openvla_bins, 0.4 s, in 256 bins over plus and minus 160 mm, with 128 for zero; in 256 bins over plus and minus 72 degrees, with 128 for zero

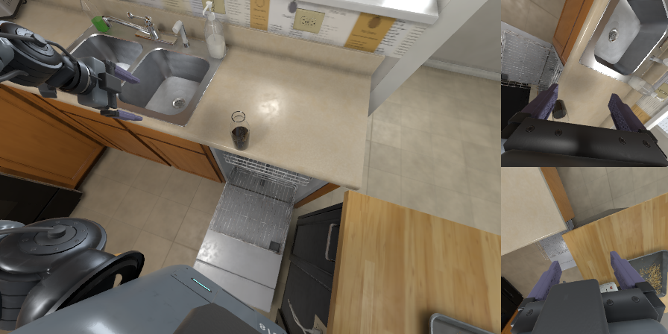R 511 5 286, 0 36 93, 88 45 -17, 94. L -329 -191 471, 17 -7 98, -3 -100 -7, 94. Base. Camera 1547, 0 -36 -93

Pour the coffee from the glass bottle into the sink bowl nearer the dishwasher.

128 128 128 128 128 128 255 138 124 134 157 135 176 255 128 128 128
